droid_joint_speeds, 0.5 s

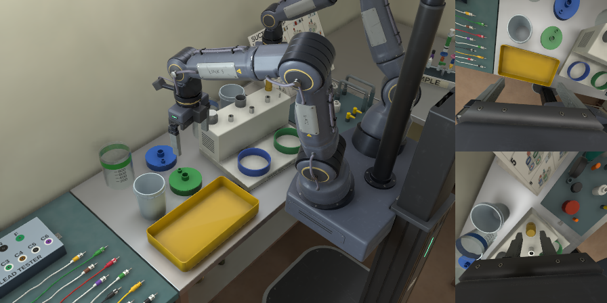R joints -25 39 -19 89 -10 57 64, 509 -139 208, 0 0 -100, -74 -67 0, 36. L joints 23 0 5 104 -20 71 -2, 350 379 317, 0 -1 -100, 17 -99 1, 110. Torso joints 579. Base. Camera -383 999 1121, 52 -54 -66, -72 -70 0

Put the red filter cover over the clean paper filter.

[0.11, -0.29, 0.05, 0.27, -0.14, -0.02, -0.49, 0.38, 0.00, 0.00, 0.00, 0.00, 0.00, 0.00, 0.00, 0.00, 0.000, 0.000, 0.000, 0.000]
